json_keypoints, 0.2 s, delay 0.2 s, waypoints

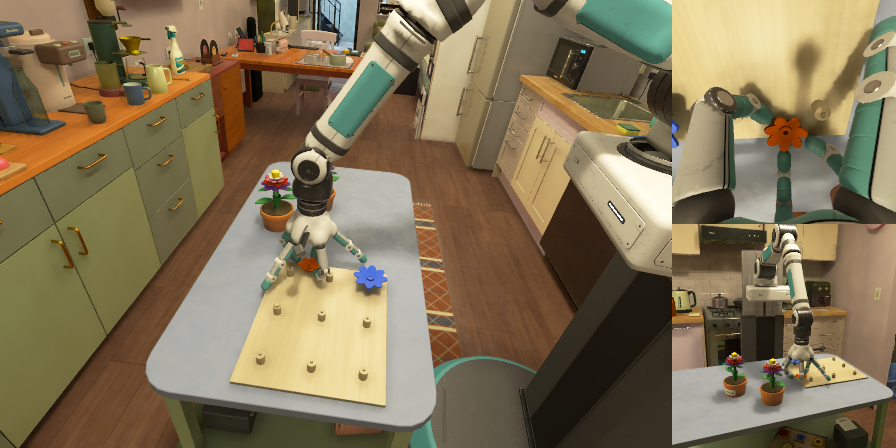R 619 57 13, 0 1 -100, 64 -77 -1, 52, tips 0 -34 134, 113 -37 129, 20 28 136, -20 28 136, -113 -37 129. Base. Camera 449 639 546, 17 -81 -57, -97 -24 6
{"arm": {"points": [619.2, 56.7, 133.5, 595.5, 85.2, 13.8, 641.9, 29.6, 13.2], "thumb": [0.0, -33.6, 134.4], "index": [112.8, -36.9, 129.0], "middle": [20.1, 28.0, 135.5], "ring": [-20.2, 28.0, 135.9], "little": [-112.6, -36.8, 129.2]}, "base": [0.0, 0.0, 0.000]}

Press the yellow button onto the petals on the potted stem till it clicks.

{"arm": {"points": [619.4, 56.3, 131.7, 598.2, 81.8, 11.8, 640.1, 32.1, 11.5], "thumb": [0.0, -28.6, 132.4], "index": [112.2, -36.0, 129.6], "middle": [17.6, 24.5, 132.6], "ring": [-17.7, 24.5, 132.9], "little": [-112.9, -36.9, 128.9]}, "base": [-0.8, 0.0, 0.000]}
